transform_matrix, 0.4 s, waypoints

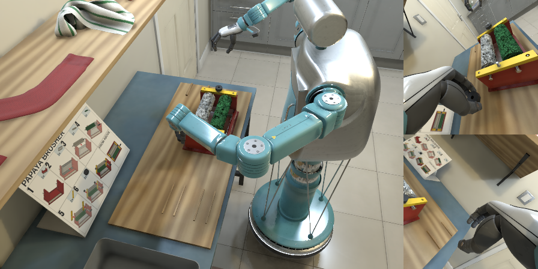R 425 -327 241, 26 2 -97, 96 9 26, 44, tips 15 17 124, 22 76 125, 4 76 125. L 552 175 164, 0 0 -100, -35 94 0, 23, tips 15 -25 125, 21 -63 126, 4 -62 125. Base. Camera 366 1063 1086, 8 -70 -71, -100 -10 -2
right matrix: -0.089 0.962 0.257 0.425 0.996 0.086 0.022 -0.327 -0.001 0.258 -0.966 0.241; gripper: 0.044; thumb: 0.015 0.017 0.124; index: 0.022 0.076 0.125; middle: 0.004 0.076 0.125
left matrix: -0.936 -0.351 0.001 0.552 -0.351 0.936 0.000 0.175 -0.001 -0.001 -1.000 0.164; gripper: 0.023; thumb: 0.015 -0.025 0.125; index: 0.021 -0.063 0.126; middle: 0.004 -0.062 0.125
base: 0.000 0.000 0.000

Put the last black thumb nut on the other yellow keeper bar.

right matrix: -0.088 0.963 0.256 0.426 0.996 0.086 0.022 -0.327 0.000 0.257 -0.966 0.241; gripper: 0.045; index: 0.021 0.076 0.125
left matrix: -0.937 -0.349 -0.004 0.485 -0.349 0.937 -0.004 0.119 0.005 -0.002 -1.000 0.184; gripper: 0.008; thumb: 0.018 -0.052 0.116; index: 0.020 -0.047 0.120; middle: 0.004 -0.054 0.122
